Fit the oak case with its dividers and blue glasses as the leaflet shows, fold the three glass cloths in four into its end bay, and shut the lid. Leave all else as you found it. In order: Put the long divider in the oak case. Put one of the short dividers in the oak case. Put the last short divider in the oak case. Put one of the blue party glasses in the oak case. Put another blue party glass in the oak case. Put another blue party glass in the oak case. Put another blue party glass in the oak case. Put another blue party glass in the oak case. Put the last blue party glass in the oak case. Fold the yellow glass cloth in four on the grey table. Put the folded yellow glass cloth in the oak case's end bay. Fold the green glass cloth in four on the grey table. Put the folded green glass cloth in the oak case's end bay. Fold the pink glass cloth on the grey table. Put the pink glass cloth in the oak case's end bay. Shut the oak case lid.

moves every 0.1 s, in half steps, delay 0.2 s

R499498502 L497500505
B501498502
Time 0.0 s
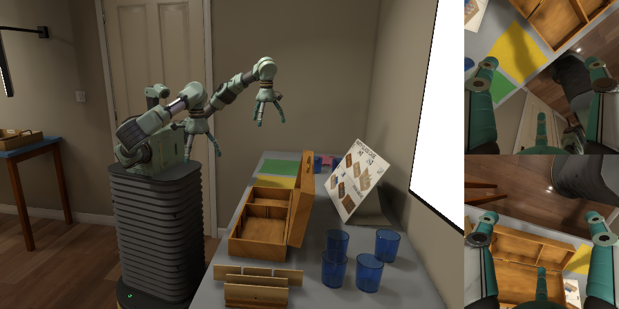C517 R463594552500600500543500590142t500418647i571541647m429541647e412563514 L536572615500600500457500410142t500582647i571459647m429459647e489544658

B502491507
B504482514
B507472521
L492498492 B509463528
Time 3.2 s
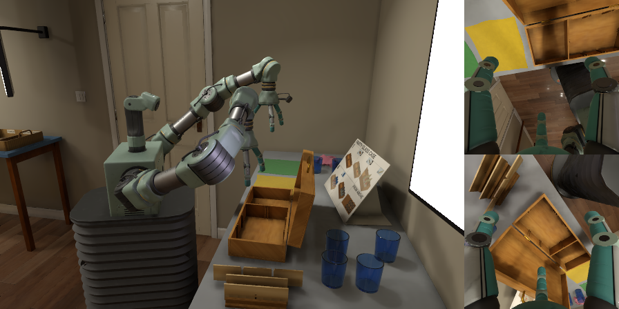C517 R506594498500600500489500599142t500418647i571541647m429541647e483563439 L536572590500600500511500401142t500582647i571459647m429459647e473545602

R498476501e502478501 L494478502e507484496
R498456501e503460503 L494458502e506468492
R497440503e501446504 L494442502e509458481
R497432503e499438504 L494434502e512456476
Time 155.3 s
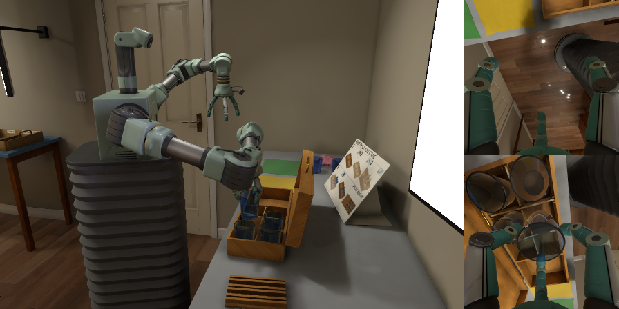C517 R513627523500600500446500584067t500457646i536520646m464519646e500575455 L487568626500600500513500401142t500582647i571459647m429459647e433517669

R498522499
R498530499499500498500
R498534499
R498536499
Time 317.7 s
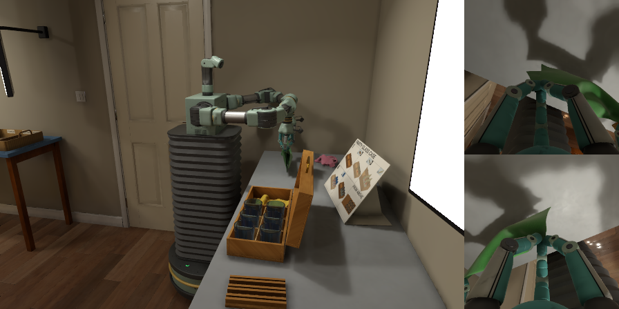C517 R570626682501600500405500470000t500492646i503507647m494504645e534571618 L583626740500600500574500432000t500504646i504495647m490493645e558566805

R399492421 L399492423
R397492423 L397492423
R400492424e432512415 L398492427
R405498429 L406498433
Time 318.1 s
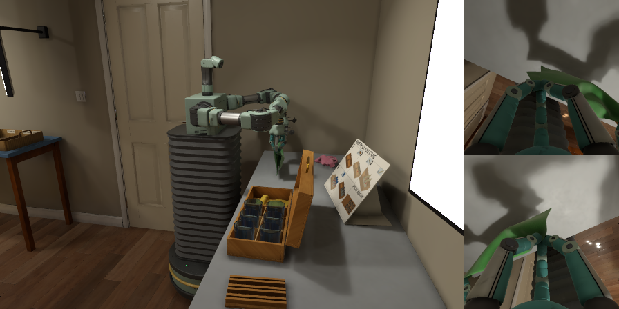C517 R555625670501600500405501470000t500492646i503507647m494504645e525571604 L568625729500600500574500432000t500504646i503495647m490493645e562566797

R417506436 L421508441
R440522450 L446524455
R467536466 L472538468
R498546480 L501548481
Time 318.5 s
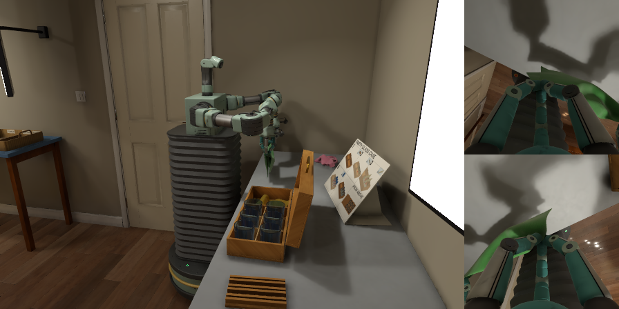C517 R541625659501600501405501470000t500492646i503507647m494504645e514574592 L554625718500600500574500432000t500504646i503495647m490493645e565568786

R523552487 L525550487498502501500
R541550491 L543550490
R551550490 L551548490
R557548488500500500500 L556548491
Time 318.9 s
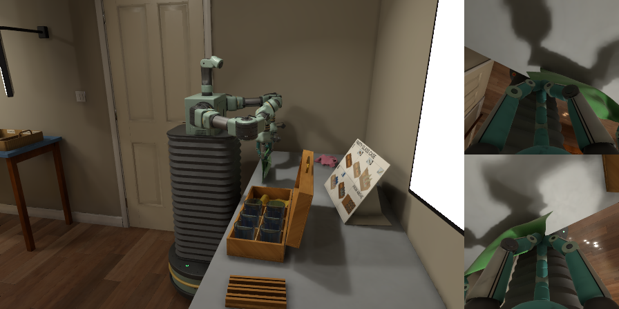C517 R540633655500600501405500470000t500492646i503507647m494504645e512578591 L554633714500600500573500432000t500504646i503495647m490493645e566574783

R559546488 L557546488
R559544488 L559546489
R559544488 L559544488
R561542487 L561542487
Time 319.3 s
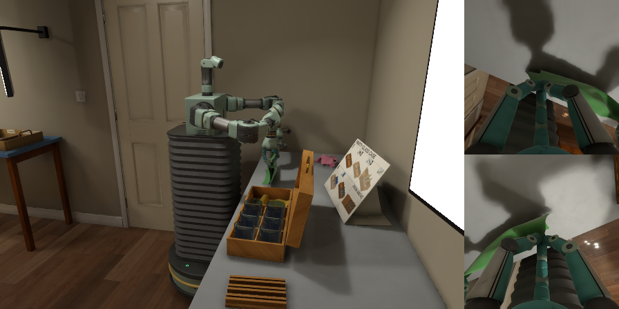C517 R549641653499600501405500470000t500492646i503507647m494504645e514582592 L563641712499600500573500432000t500504646i503495647m490493645e566578782

R559544488500500500500 L559542488500500500500
R559542488501500502500 L559542489501500502500
R557540488501500504500 L557540490501500504500
R557538490502500506500 L557538488502500506500
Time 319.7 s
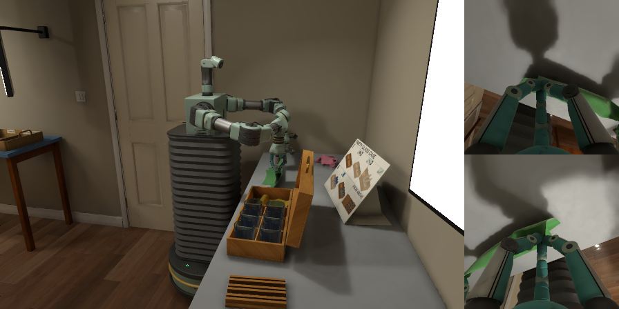C517 R559648650499600501405499470000t500492646i503507647m494504645e516585595 L573648710499600500573501432000t500504646i503495647m490493645e566581779

R555536489502500506500 L555536489502500508500
R553534489502500508500 L553534489500500508500
R549532490501500510500 L549532490501500510500
R545530491501500512500 L543530492501500512500
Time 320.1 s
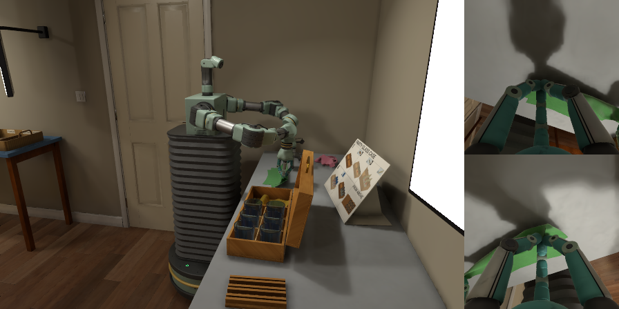C517 R568655648496600502405496470000t500492646i503507647m494504645e520588600 L582654708495600501573504432000t500504646i503495647m490493645e567584774

R542526492502500514500 L539528491503500512500
R535524492504500513500 L533524493503500512500
R529520494503500512500 L529520494503500512500
R520514496503500510500 L522514496503500510500
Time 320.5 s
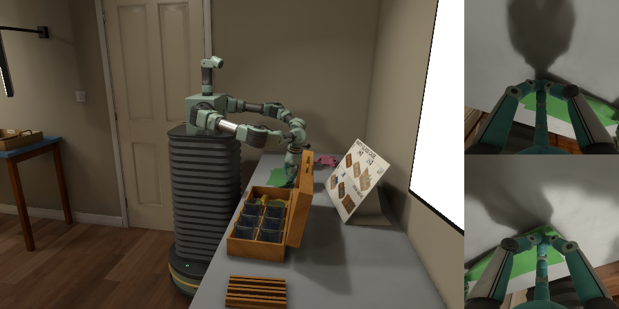C517 R575659647490599503405491470000t500492646i503507647m494504645e524589605 L588659707489599502573509432000t500504646i503495647m490493645e567586769

R514508498 L514508498
hold
hold
hold
